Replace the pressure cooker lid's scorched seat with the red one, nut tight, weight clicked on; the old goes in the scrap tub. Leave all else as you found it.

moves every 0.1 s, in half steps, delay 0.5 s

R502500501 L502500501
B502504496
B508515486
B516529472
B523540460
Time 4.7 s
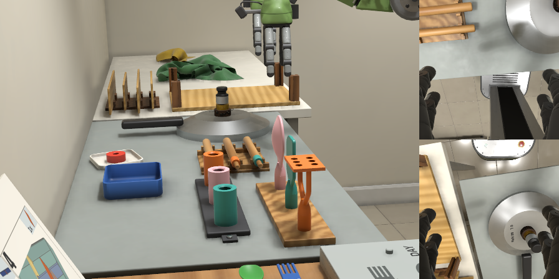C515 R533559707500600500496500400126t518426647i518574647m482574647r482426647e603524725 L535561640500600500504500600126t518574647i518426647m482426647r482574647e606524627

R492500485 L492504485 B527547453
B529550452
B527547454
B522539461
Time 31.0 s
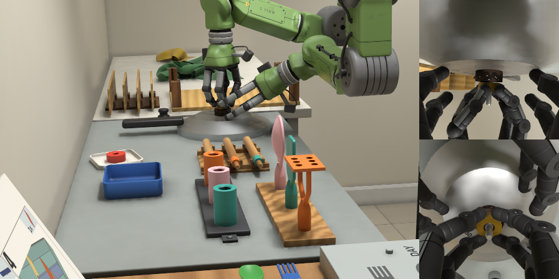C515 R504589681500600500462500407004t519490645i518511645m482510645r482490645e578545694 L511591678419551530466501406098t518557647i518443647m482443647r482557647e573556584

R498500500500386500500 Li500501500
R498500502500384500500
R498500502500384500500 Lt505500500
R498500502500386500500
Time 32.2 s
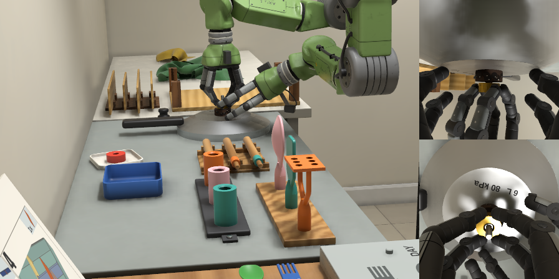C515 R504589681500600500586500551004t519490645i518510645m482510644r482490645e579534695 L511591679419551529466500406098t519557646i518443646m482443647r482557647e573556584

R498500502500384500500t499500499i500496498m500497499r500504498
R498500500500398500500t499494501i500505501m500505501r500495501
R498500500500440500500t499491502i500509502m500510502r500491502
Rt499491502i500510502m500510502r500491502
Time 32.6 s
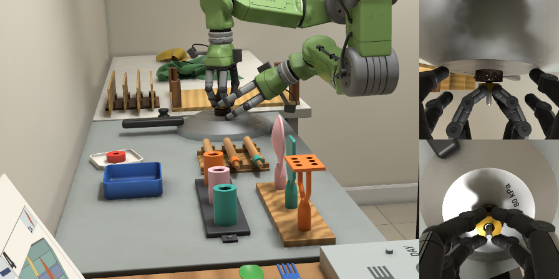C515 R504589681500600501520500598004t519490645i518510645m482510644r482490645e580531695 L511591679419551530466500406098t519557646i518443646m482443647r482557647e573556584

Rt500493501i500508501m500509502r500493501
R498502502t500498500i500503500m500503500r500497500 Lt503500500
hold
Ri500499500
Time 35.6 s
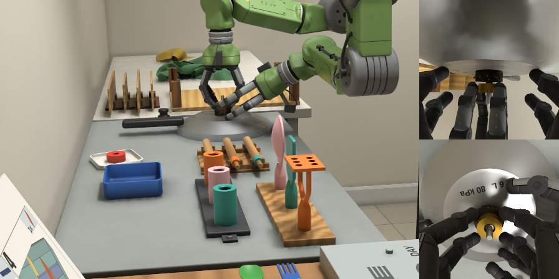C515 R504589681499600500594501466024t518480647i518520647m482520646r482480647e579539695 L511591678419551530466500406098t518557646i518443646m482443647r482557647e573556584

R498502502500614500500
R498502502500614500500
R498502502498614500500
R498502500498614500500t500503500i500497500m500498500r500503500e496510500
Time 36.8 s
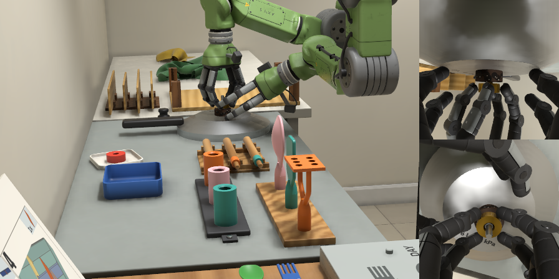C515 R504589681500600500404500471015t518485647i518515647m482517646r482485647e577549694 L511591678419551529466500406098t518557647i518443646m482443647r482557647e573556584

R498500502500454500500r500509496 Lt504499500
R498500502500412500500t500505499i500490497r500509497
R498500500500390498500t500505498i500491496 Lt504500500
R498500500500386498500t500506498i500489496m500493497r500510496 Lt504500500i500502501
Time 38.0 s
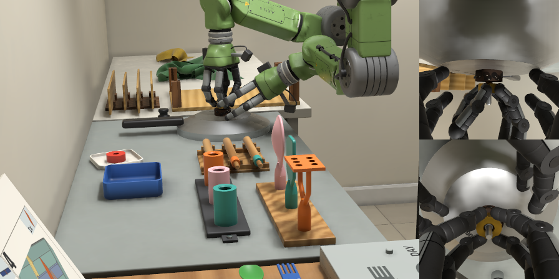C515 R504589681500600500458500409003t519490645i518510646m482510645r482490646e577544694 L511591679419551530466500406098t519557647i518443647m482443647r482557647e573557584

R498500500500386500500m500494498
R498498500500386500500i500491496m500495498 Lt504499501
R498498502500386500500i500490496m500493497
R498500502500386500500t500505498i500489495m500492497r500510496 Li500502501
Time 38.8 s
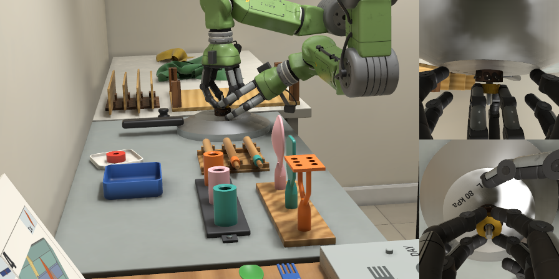C515 R504589681500600500595500467004t519490645i518510646m482511645r482490646e579538695 L511591679419551530466500406099t519557646i518443646m482443647r482557647e573557584

R498500502500384500500
R498500502500386500500t499504498i500491496m500494497r500509496
R498500500500386500500
R498500500500386500500m500495498r500508497
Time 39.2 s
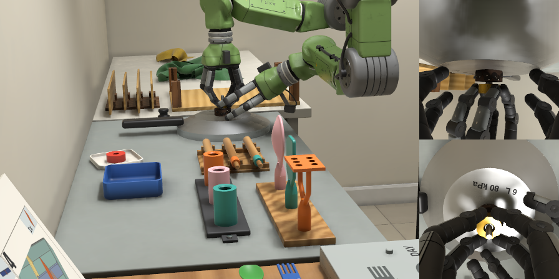C515 R504589681500600500588500548003t519491645i518510646m482511645r482490646e579534695 L511591678419551529466500406098t519557646i518443646m482443647r482557647e573557584

R498500502500386500500t499500499i500496498m500498499r500504498
R498500502500392500500t499494501i500504500m500504501r500496500 Li500502501
R498500502500432500500t499491502i500509501m500508502r500491501e498498500
R498500500500474498500t500491502i500510501m500509502r500491501 Lt503499500e502496496
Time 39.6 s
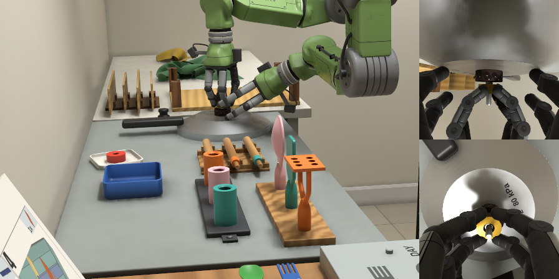C515 R504589681500600500524500597003t519490645i518510646m482511645r482489646e580531695 L511591678419551529466500406098t519557647i518443646m482443647r482557647e573557584

Rt500493501i500508501m500508502r500493501e498504500
Rt500497500i500503500m500504500r500497500 Le502494496
Rt500500499m500501500
Rt500501500
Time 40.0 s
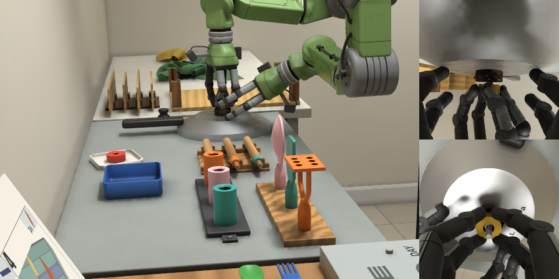C515 R504589681500600500448499586009t519487646i518512646m482512645r482487646e580529695 L511591678419551529466500406098t519557647i518443647m482443647r482557647e573557584

R500502502500508500500
R498500502500544500500
R498502502500584500500
R498502502500606500500
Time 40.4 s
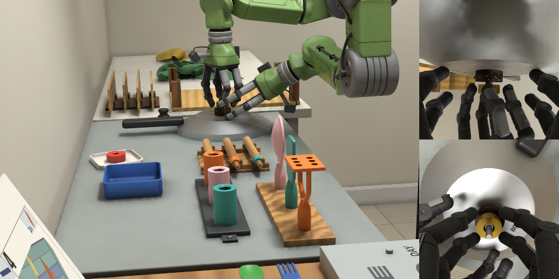C515 R504589681500600500445500583025t518479647i518520647m482521647r482479647e579528695 L511591678419551530466501406098t518557647i518443647m482443647r482557647e573556584

R498502502500610500500r500501500 Lt504499501
R498500502500612500500
R498500502500612500500
R498500502500610500500 Lt504499500
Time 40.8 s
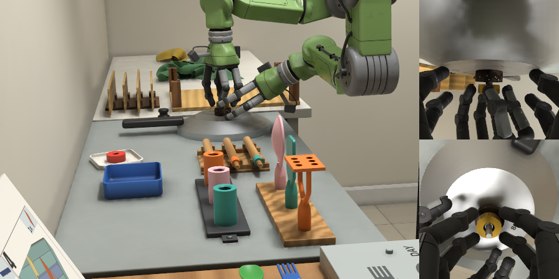C515 R504589681500600500464500593024t518480647i518520647m482520647r482479647e579530695 L511591678419551530466501406098t518557646i518443647m482443647r482557647e573556584

R498502500500610500500
R498502500500612500500
R498502500500612500500
R498502502500610500500
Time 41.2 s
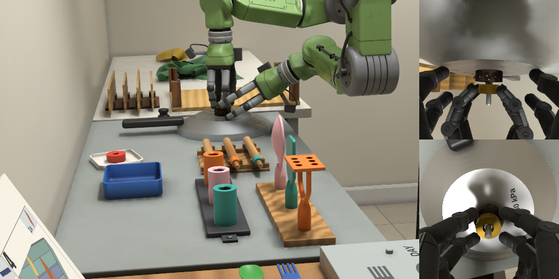C515 R504589681500600500542500591024t518480647i518520647m482520647r482480647e579534695 L511591678419551530466500406098t518557647i518443647m482443647r482557647e573556584

R498500502500610500500
R498500502500610500500
R498502500500610500500
R498502500500610500500
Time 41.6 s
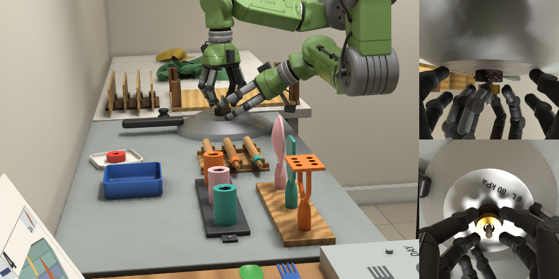C515 R504589681500600500595500532024t518480647i518520647m482520647r482480647e579537695 L511591678419551530466501406098t518557647i518443647m482443647r482557647e573556584

R498502500500612500500t500504500i500497500m500497500r500503500
R498502502498612500500t500506500i500495500m500494500r500505500
R498500502498610500500t500506500i500495500
R498500502500610498500t500506500i500495500m500494500r500505500
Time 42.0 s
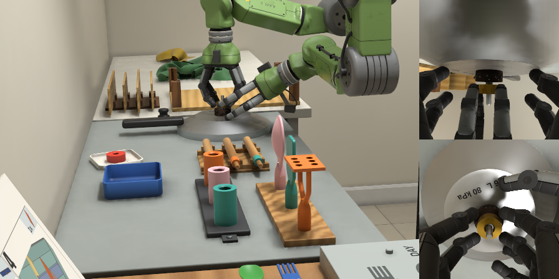C515 R504589681499600500589501454024t518480647i518520647m482520647r482480647e579541695 L511591678419551530466501406098t518557647i518443647m482443647r482557647e573556584

R496500500500602498500i500495500m500494500r500505500
R498502500500566500500t500503499i500497499m500496499r500503499
Rt500506497i500493497m500492496r500507497 Lt505499500
R498502502500504500500t500509496i500488495m500488494r500511495
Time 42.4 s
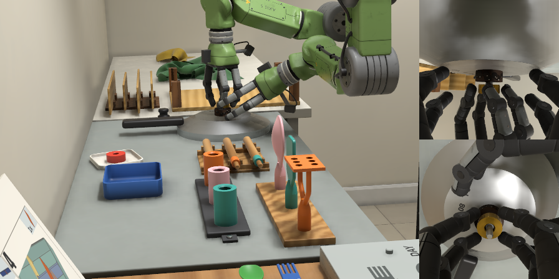C515 R504589681499600500528500404017t518484647i518517647m482517647r482483647e578544694 L511591678419551530466501406098t518557647i518443647m482443647r482557647e573556584

R498500502500492500500t500506497i500492496m500491496r500508496
R498500502500456500500t500506498i500491497m500491497r500508497
R498500502500414500500 Li500503500
R498498502500394500500 Lt504499500
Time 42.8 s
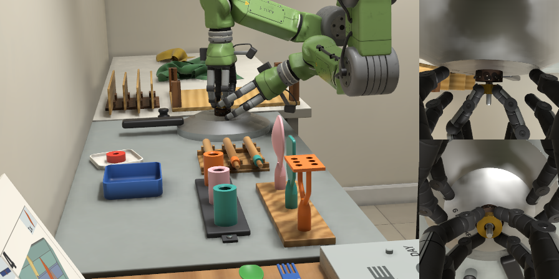C515 R504589681500600500470500405009t518488647i518513647m482513647r482487646e577546694 L511591678419551530466501406098t518557647i518443647m482443647r482557647e573556584

R498498502500390500500t499506497i500490496m500491496r500508497
R498500502500390500500t499507497i500488495m500489495r500510496
R498498500500388500500t499508496i500486494m500488494r500511495
R498498500500388500500
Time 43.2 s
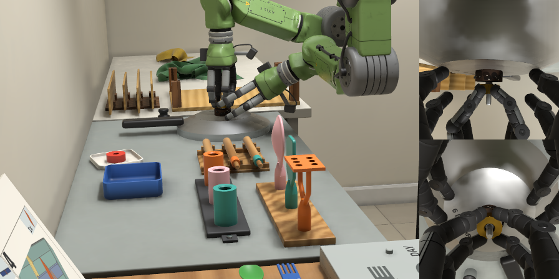C515 R504589681500600500490500400005t519491646i518511646m482511646r482490645e578545694 L511591679419551530466500406098t519557647i518443647m482443647r482557647e573556584

R498498502500390500500r500510496
R498498502500390500500 Li500504502
R498498502500390500500e504476500 Le502502496
R498498502500388500500 Lt504500501
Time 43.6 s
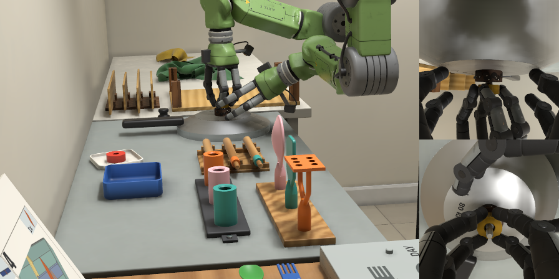C515 R504589681500600500565500424004t519491646i518511646m482510646r482490645e578542695 L511591679419551529466500406098t519557646i518442646m482443647r482557647e573556584

R498496500500390500500
R498496500500390500500 Li500505501
R498498502500390500500
R498496502500390500500
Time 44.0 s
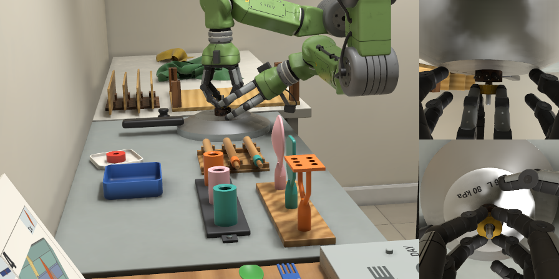C515 R504589681500600500600500494003t519492645i518511646m482510645r482490645e579538695 L511591679419551530466500406098t519557646i518442646m482443647r482557647e573556584

R498496502500390500500
R498496500500388500500
R498496502500388500500
R500498502498390500500
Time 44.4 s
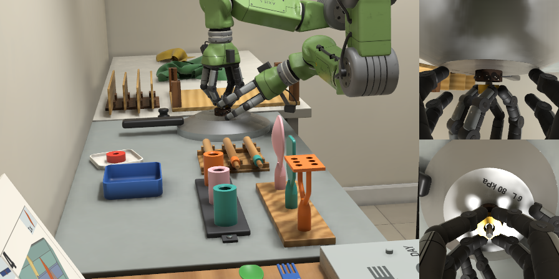C515 R504589681500600500573500568003t519491646i518510646m482510645r482490645e579535695 L511591679419551530466500406098t519557647i518443647m482443647r482557647e573557584

R500502502500398500500i501488495m501490496r501511496
R498502500500434500500
hold
R498502502500496498500t499506498i501490496m501491497r501508497
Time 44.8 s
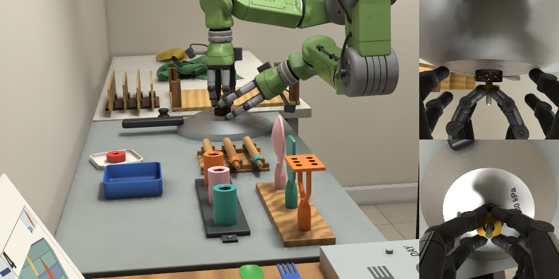C515 R504588681500600500502500600003t519491646i518510645m482510645r482490645e579531695 L511591679419551530466500406098t519557647i518443647m482443647r482557647e573556584

Rt499505498i501493497m501494498r501506498 Lt503500500
Ri501493497m501494498r501506498
R498498500i501493497m501494497r501507497 Li500504500
R498482500i501493497m501494497r501507497 Lt504499499
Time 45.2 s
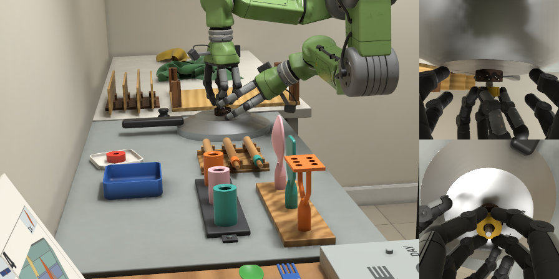C515 R504588681500600500446500584003t519491646i518510645m482510645r482490645e580529695 L511591679419551530466500406098t519557647i518443647m482443647r482557647e573556584

R498464502i501492497m501493497r501507497
R499454510500502500500i501492496m501493497r501507497
R500454522500508500500i501492496m501493497r501506497e500492504 L501526490
R499466550500520500500t499507497i501491496m501492497r501508497e503500510 L501508490t504499501
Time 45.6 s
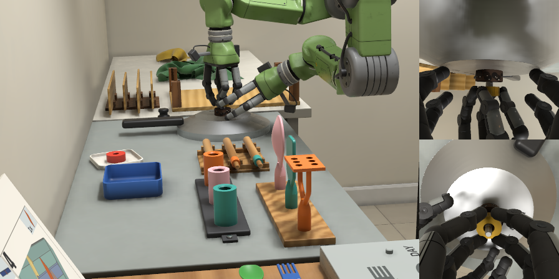C515 R504588681500600500445500584004t519491646i518510646m482510646r482490646e579529695 L511591679419551530466501406098t518557647i518443647m482443647r482557647e573556584

R501482576500530500500i501489496m501490496r501510496 L499490492497498494500t502496501i500507501m500501500r500498500
R503490593500536498500t499509496i501488495m501489495r501511495 L496480498497498488500t500491501i500511501m500507500r500492500
R505490597500538498500i501488495m501489495r501511495e498506518 L494478501496496480500t498489500i500512500m500510500r500489500
R507490595500538500500i501488495m501489495r501511495e496512518 L494484503493496469500i500512500m500511500r500489500
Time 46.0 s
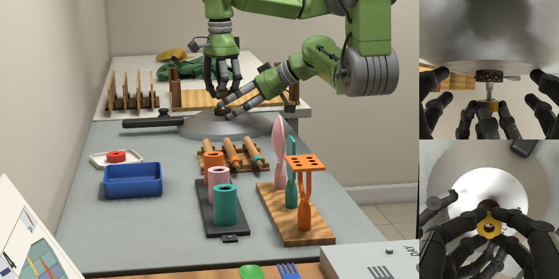C515 R504581682500600500446500584004t519491646i518510645m482510646r482490646e580527695 L511591678419551530466501406099t518557646i518443646m482443647r482557647e573557584

R507492593502536500500i502488494m502489495r502511495e494506518 L491492505492494461500t499495500i500512500m500511500r500488500e502500524
R507496577502530500500i502488494m502489495r502510495e495498514 L489496509490494457500t500496500i500512500m500511500r500488500e492504565
R503498555502520500500i502488494m502489495r502510495 L487500509488494455500t500495500i500511500m500511500r500488500
R501500528502510500500t498508496i502488495m502489496r502510496 L487500509488494455500t500493500i500505500m500512500r500489500
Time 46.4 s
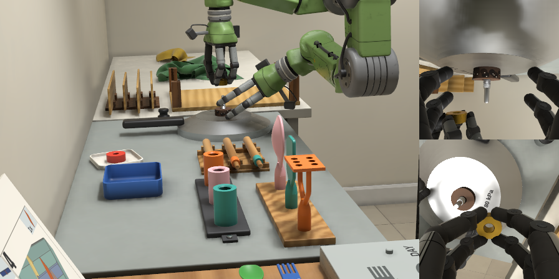C515 R504577699500600500466501594003t519491646i518510645m482510646r482490645e580527698 L510589678423557528466500406084t520551647i518451647m482447647r482553647e574557586

Ri502488495m502490496r502510496 L487498507488492455500t500491500i500504500m500505500r500495500
Ri502489495m502490496r502510496 L487498507486492454500t500489500m500506500r500495500
Ri502488495m502489495r502511496 L487500505486492456500t500497500i500507499m500506499r500495499
Ri502488495m502489495r502510496 L487500505486492456500t500495499i500512497m500513497r500487497
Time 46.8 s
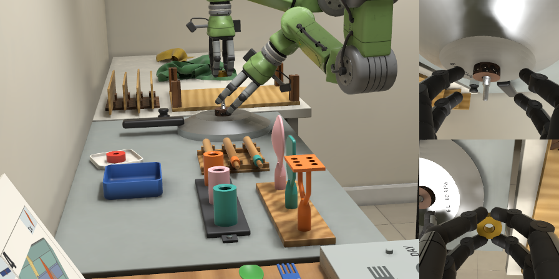C515 R505575716500600499489501599003t519491646i518510645m482510645r482490645e579528702 L509588679441578521471504404062t518543647i518465647m482460647r482538647e572557598

Ri502488495m502489495r502510496 L487500507486492456500t500499500i500501500m500501500r500499500
Ri502488495m502489495r502510495 L489500505487494465500t500497500i500496501r500503501
Ri502488495m502489495r502510495 L494500503490496475500m500495501
Ri502488495m502489495r502510495 L498500500495498485500
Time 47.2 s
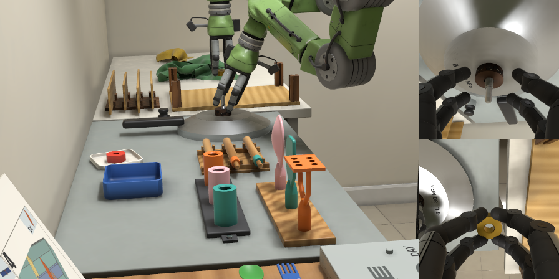C515 R505575719500600500492500600003t519491646i518510645m482510646r482490645e579528702 L506588680469594511477504403046t518532647i518470647m482469647r482530647e563555614

Ri502488495m502489495r502510496 L502498498
Ri502488495m502489495r502510496
Ri502488495m502489495r502510496
Ri502488495m502489495r502510496
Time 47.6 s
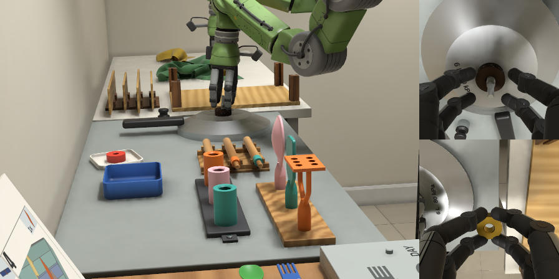C515 R505575719500600500492500600003t519491646i518510645m482510646r482491645e579528702 L504589681496600501482500402041t518530647i518473646m482473647r482527647e553550624

Ri502488495m502489495r502510496
R502498498i502488495m502489495r502510496 L500502498
R504496496i502488495m502489495r502510496
Ri502488495m502489495r502510496
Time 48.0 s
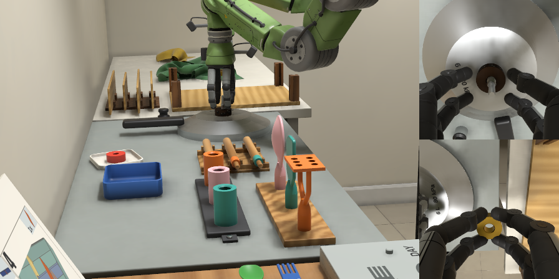C515 R505575719500600500492500600003t519491646i518510645m482510646r482490645e579528702 L504589681500600500483500401042t518529647i518471647m482471647r482529647e552549625

Ri502488495m502489495r502510496
Ri502488495m502489495r502510496
Ri502489495m502489495r502510496
Ri502489495m502489495r502510496 L502504498
Ri502488495m502489495r502510496 L502512496
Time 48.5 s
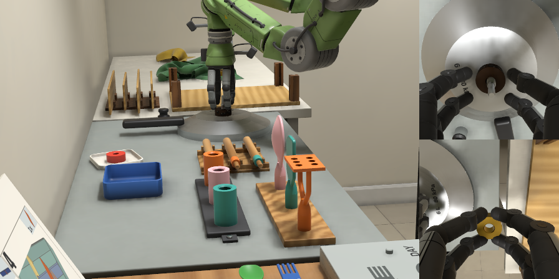C515 R505575718500600500492500600003t519491646i518510645m482510646r482490645e579528702 L504589681500600500483500401042t518529647i518471647m482471647r482529647e552550625

Ri502488495m502489495r502510496 L502518496t500495500i500505500m500505500r500495500
Ri502489495m502489495r502510496 L502518496
Ri502489495m502489495r502510496 L502516496t500495500i500505500m500505500r500494500
Ri502489495m502489495r502510496 L502508498t500495500i500505500m500505500r500494500
Ri502488495m502489495r502510496 Lt500495500i500505500m500505500r500495500
